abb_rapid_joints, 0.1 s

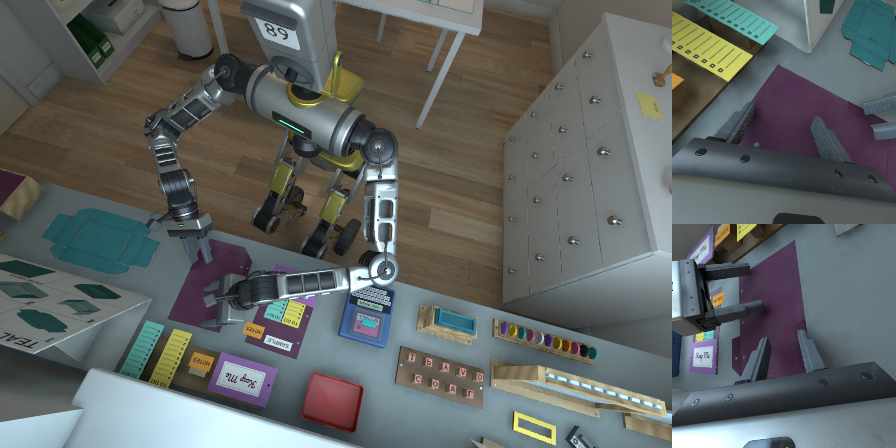R joints 44 39 -50 117 -128 67 46, 474 -59 25, 47 52 -71, 35 -85 -39, 39. L joints 55 32 -57 91 -113 53 -9, 564 38 16, 43 -62 -66, -82 -57 0, 80. Torso joints 231. Base. Camera 567 335 852, -41 -15 -90, -50 86 9
T_ROB_R: MoveAbsJ [44.2,38.9,-49.6,117.1,-127.9,66.8,46.4], vmax, fine, tool0;
T_ROB_R: g_MoveTo 38.5;
T_ROB_L: MoveAbsJ [55.2,31.8,-57.2,91.1,-112.6,53.3,-8.8], vmax, fine, tool0;
T_ROB_L: g_MoveTo 80.0;
Set_torso [230.7];
Set_base [0.0,0.0,0.0];

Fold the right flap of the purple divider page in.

T_ROB_R: MoveAbsJ [45.4,38.7,-49.2,116.9,-125.9,68.3,46.3], vmax, fine, tool0;
T_ROB_R: g_MoveTo 39.7;
T_ROB_L: MoveAbsJ [55.2,31.5,-57.7,90.6,-112.8,53.8,-8.8], vmax, fine, tool0;
